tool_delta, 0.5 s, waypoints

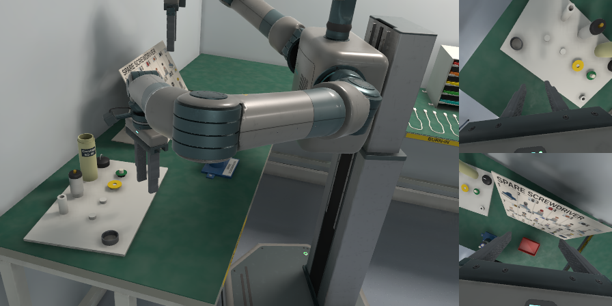R -171 375 1419, 0 100 0, -7 0 100, 128. L -161 592 869, 0 100 1, -62 0 79, 50. Camera 701, 4 49 87, 100 -8 0

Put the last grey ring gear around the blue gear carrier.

R500500500500500500500 L625456551500501499500
